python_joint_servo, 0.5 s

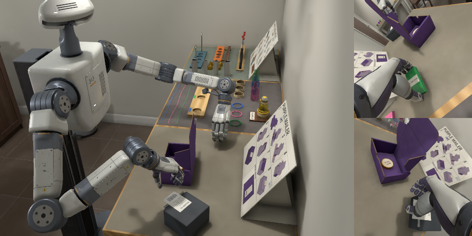R joints 12 46 -20 130 52 -76 2, 429 -185 929, 0 0 -100, 73 68 0, 40, tips 15 19 125, 21 74 125, 4 74 126, -13 75 122, -27 77 109. L joints 51 39 -50 68 94 -82 -87, 579 238 871, 8 -1 -100, 21 98 1, 81, tips 15 1 126, 21 -95 126, 4 -95 126, -13 -94 122, -27 -90 109. Torso joints 741. Base. Camera 675 -1060 1765, -19 83 -53, 98 20 -3
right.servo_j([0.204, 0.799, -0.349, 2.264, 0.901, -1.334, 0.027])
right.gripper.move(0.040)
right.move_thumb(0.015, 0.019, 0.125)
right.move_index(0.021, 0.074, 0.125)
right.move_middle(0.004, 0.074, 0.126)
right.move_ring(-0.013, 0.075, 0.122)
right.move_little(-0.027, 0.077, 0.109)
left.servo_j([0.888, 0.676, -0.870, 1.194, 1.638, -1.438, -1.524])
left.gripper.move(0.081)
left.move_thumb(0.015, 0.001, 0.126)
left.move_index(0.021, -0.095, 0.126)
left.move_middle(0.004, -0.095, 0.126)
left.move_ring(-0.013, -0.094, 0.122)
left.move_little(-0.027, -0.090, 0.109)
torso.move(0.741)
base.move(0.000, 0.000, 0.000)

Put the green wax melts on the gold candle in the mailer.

right.servo_j([0.203, 0.800, -0.348, 2.262, 0.902, -1.332, 0.025])
right.move_index(0.021, 0.075, 0.125)
right.move_ring(-0.013, 0.074, 0.122)
right.move_little(-0.028, 0.076, 0.109)
left.servo_j([0.656, 0.980, -0.768, 1.773, 1.621, -1.217, -0.987])
left.gripper.move(0.066)
left.move_thumb(0.015, -0.009, 0.127)
left.move_index(0.021, -0.089, 0.127)
left.move_middle(0.004, -0.093, 0.126)
left.move_ring(-0.013, -0.092, 0.122)
left.move_little(-0.028, -0.092, 0.108)
